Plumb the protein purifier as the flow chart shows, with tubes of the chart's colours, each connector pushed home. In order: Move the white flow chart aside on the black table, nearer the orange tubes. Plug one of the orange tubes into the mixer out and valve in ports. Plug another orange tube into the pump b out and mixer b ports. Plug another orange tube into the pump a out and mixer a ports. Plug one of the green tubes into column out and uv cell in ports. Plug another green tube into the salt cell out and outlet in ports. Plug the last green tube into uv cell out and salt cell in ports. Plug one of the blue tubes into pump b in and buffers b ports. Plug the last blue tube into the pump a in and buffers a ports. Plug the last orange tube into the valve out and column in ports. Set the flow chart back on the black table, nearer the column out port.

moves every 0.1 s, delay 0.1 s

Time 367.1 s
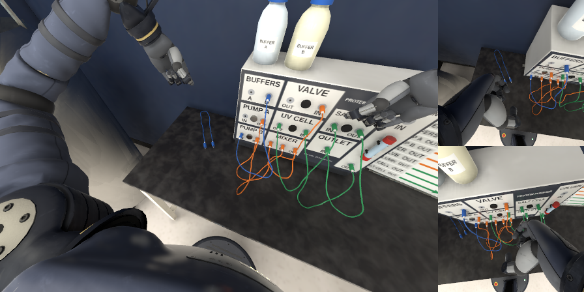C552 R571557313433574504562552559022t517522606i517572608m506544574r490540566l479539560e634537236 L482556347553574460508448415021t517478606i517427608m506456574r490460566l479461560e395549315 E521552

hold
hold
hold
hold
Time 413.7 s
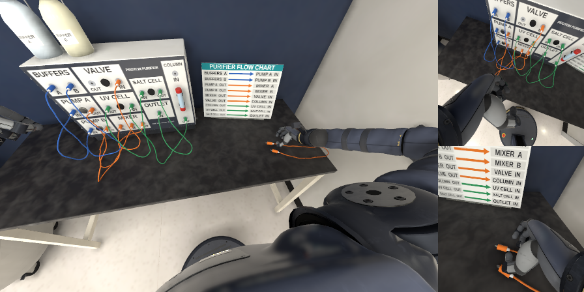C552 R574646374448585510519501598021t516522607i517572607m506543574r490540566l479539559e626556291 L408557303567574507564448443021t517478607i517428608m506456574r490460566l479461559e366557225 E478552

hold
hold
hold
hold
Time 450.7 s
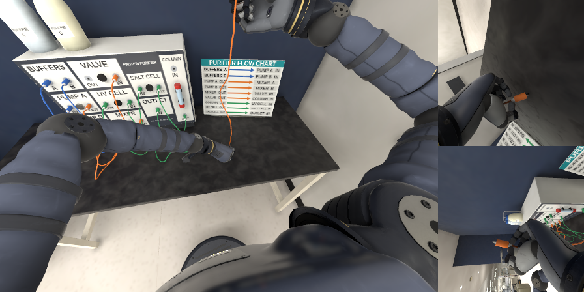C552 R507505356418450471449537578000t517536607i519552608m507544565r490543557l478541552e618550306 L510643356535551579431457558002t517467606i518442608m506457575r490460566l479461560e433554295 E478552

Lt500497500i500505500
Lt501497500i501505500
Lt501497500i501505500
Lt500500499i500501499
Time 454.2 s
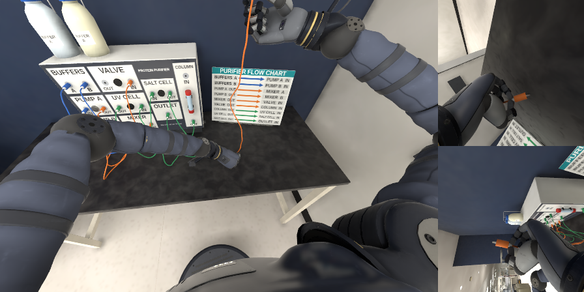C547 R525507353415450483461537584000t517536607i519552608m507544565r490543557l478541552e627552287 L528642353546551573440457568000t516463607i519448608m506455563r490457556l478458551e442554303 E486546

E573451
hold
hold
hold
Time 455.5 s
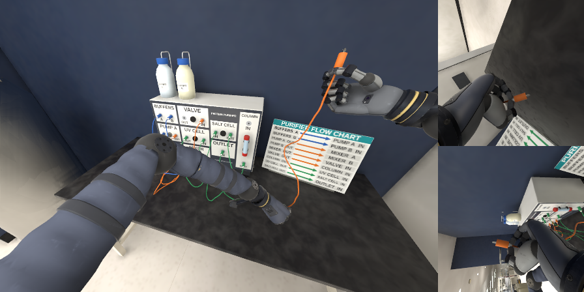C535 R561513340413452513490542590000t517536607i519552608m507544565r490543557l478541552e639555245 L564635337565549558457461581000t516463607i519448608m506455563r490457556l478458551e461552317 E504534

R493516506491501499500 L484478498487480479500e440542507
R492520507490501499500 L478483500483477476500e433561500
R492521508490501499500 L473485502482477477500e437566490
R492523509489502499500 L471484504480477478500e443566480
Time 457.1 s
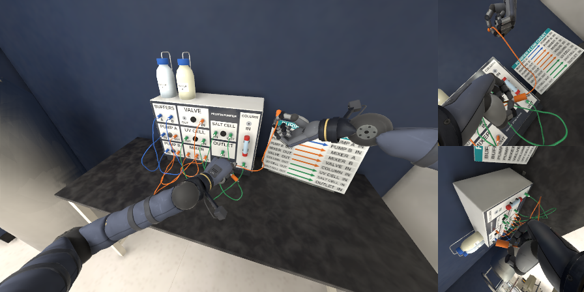C535 R543553362419477553496594534000t517536607i519552608m507544565r490543557l478541552e631541264 L508602355533575558454566440000t516463607i519448608m506455563r490457556l478458551e408609290 E504534

R485520517487503504500 L458479525481471486500e508498507
R485521518488503505500 L458478527482470486500
R485521518488503504500 L457479528483470487500e513490516
R485520518489502504500 L456479530484469488500e511484520
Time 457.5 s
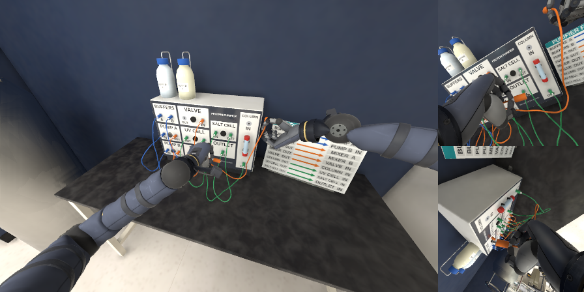C535 R536562370422483560491598516000t517536607i519552608m507544565r490543557l478541552e624539274 L489593366526583549500551414000t516463607i519448608m506455563r490457556l478458551e411607294 E504534

R485518518490502504500 L456479531486468488500e514482521
R485519518491501504500 L457479532487467488500e518482521
R486518517491501505500 L457481533488466488500e521480522
R489514516492501504500 L459483534490465489500
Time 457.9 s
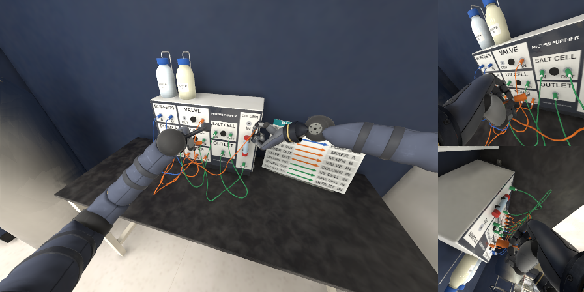C535 R530570378424487564485599502000t517536607i519552608m507544565r490543557l478541552e618542284 L469585379521588543549528418000t516463607i519448608m506455563r490457556l478458551e418599303 E504534

R492509516494501503500 L461485536492465490500
R493506516494501503500 L465487537493466490500
R493507515494501503500 L469490537494467490500
R495504512 L477495536496470492500
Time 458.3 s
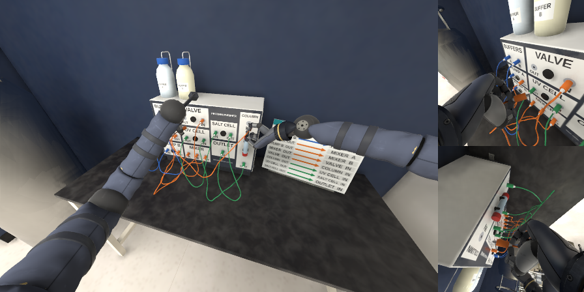C535 R527574385426490566480598493000t517536607i519552608m507544565r490543557l478541552e612545290 L453580394514590541586509450000t516463607i519448608m506455563r490457556l478458551e428588312 E504534

R498501510 L485499533497474494500
R500499509 L494502527498480496500
R499499507 L501503522499486497500
R499499504 L504505518500493499500
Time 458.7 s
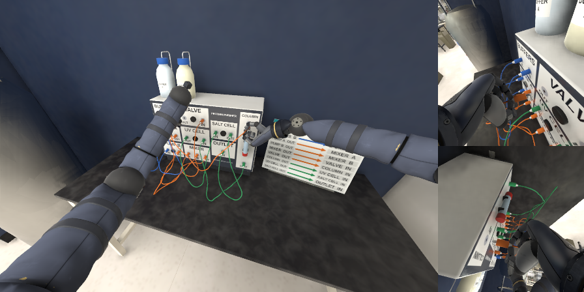C535 R526574389426490566480598493000t517536607i519552608m507544565r490543557l478541552e609547293 L449581406509591541598500479000t516463607i519449608m506455563r490457556l478458551e440576317 E504534

L503504513
R500499500499500500500 L502503507
L501500502501500500500
hold
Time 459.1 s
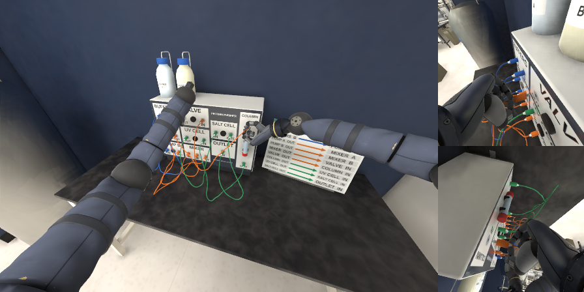C535 R526574390426490566480598492000t517536607i519552609m507544565r490543557l478541552e609547293 L450582410508591541598500481000t516463607i519449608m506455563r490457556l478458551e443574317 E504534

hold
L500500500
hold
hold
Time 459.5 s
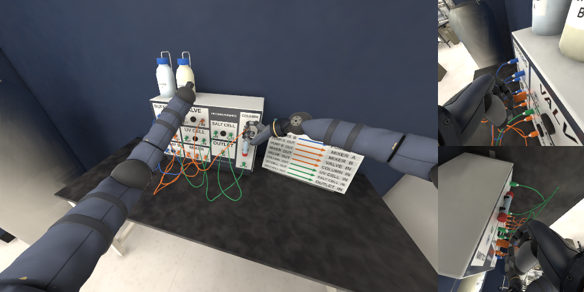C535 R526574389426490566480598492000t517536607i519552608m507544565r490543557l478541552e609547293 L450582410508591541598500481000t516463607i519449608m506455563r490457556l478458551e443574317 E504534

L503499499
L506498499
L506498501
L503499504
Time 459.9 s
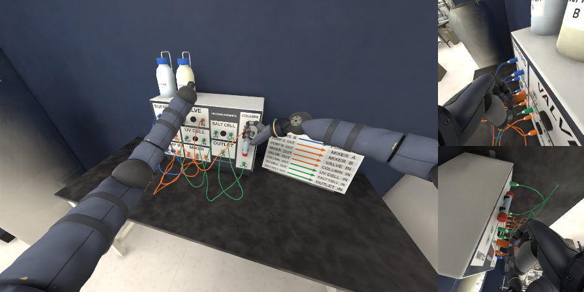C535 R526574389426490566480598492000t517536607i519552608m507544565r490543557l478541552e609547293 L451582410508591542598500481000t516463607i519449608m506455563r490457556l478458551e445573318 E504534

L501500505
L501500505
L501500504
L501499502
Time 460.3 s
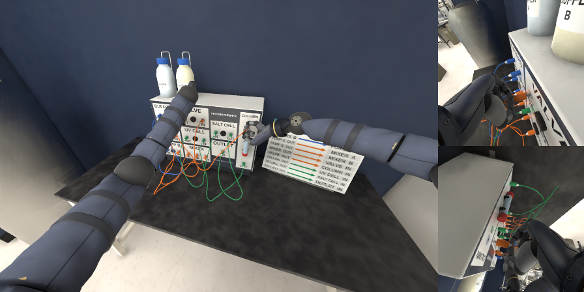C535 R526574389426490566480598492000t517536607i519552608m507544565r490543557l478541552e609547293 L452582412508591541598500481000t516463607i519448608m506455563r490457556l478458551e446571318 E504534

L502497501
L502495501
L502495500
L502495500
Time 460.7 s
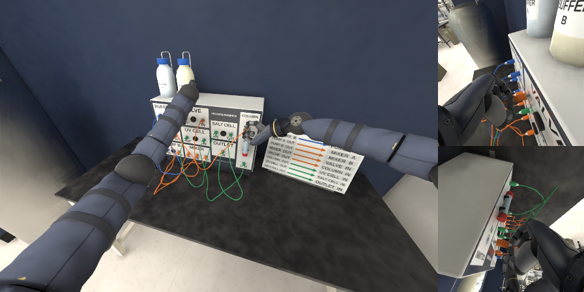C535 R526574390426490566480598492000t517536607i519552608m507544565r490543557l478541552e609547293 L453580412508591541598500481000t516463607i519448608m506455563r490457556l478458551e447570318 E504534

L503497503
L504498507
L508499513
R501501501 L511500518
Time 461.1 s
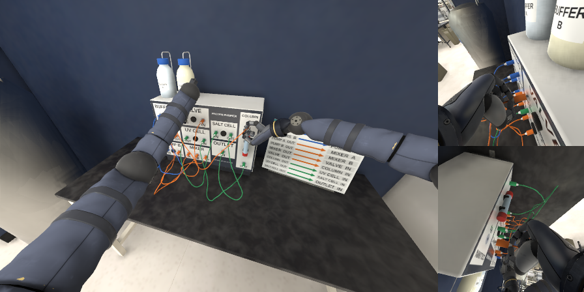C535 R526574390426490566480598492000t517536607i519552608m507544565r490543557l478541552e610547294 L454580415508591541598500482000t514463607i519448608m506455563r490457556l478458551e450565319 E504534

R502502502 L511500516
R503503504
R503505507 L507502509
R503505507 L505502505501502500500
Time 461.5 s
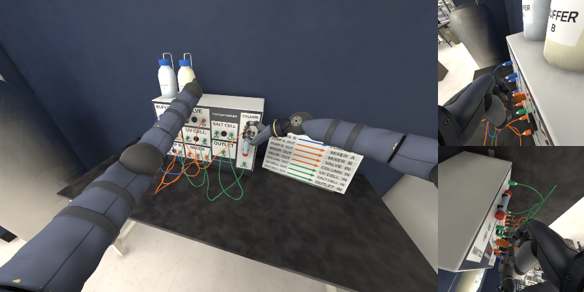C535 R526573390426490566480598492000t517536607i519552608m507544565r490543557l478541552e610547295 L455579416508591541598500482000t514463606i519447608m506455563r490457556l478458551e453562320 E504534

L502501500
L499500496
R501501502 L499501496
R499499500 L498500497
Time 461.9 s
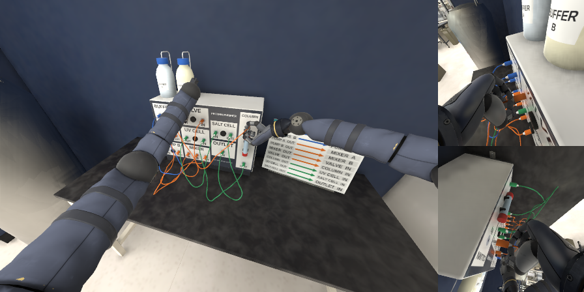C535 R526574389426490566480598492000t517536607i519552609m507544565r490543557l478541552e609547292 L453579413508590542598500481000t515463606i519447609m506455563r490457556l478458551e449568318 E504534

hold
hold
R499500499 L499500498
L499500498500499500500
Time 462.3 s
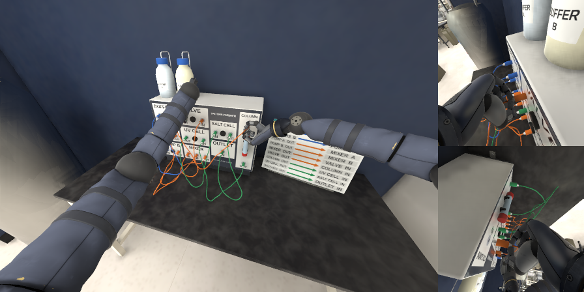C535 R526574389426490566480598492000t517536607i519552609m507544565r490543557l478541552e609547293 L453579413508591542598500480000t516463607i519448608m506455563r490457556l478458551e448568318 E504534

R499499499500499499500 Li502508495
R502499498500497494500 L499499498t501499499i500500497m500500502r500502502l500501501
R502500497500495487500e493483502 Lt500509499i498487499m500502507r500501504l501502505
R501500495498495479500 L499498498t499513499i497481499m500501507r500501506l501502508
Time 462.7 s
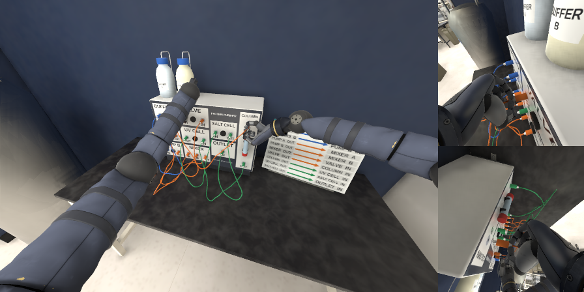C535 R526575389423497563489599491000t517536607i519552609m507544565r490543557l478541552e608544293 L453579413508591542598500481000t517465607i519445607m506456565r490458558l478460552e448568318 E504534

R501500494495498473500 L498495497t499514501i497482501m500500506r500501505
R500499495493503473500t501505498i501495497 L497488494i499491500m500499506
R500499499493506478500t501506497i501494496m500501499 L496482492501502499500t500503500m500500504r500500502l500500502e488498501
R500500507495505486500t501507497r500500499l501500499 L494484490503507496500r500500502
